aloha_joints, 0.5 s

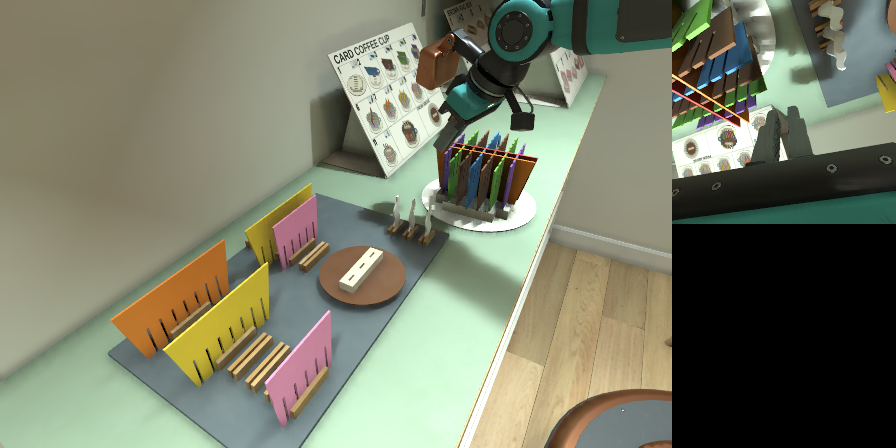R joints 28 -13 115 0 48 -1, 563 -265 164, 44 -23 -87, 45 89 -1, 11. Camera 502 420 462, 31 -76 -57, -94 -34 -5
[0.487, -0.228, 2.009, 0.003, 0.842, -0.018, 0.10]

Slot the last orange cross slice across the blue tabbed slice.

[0.130, -0.110, 1.902, -0.414, 0.987, 0.910, 0.13]
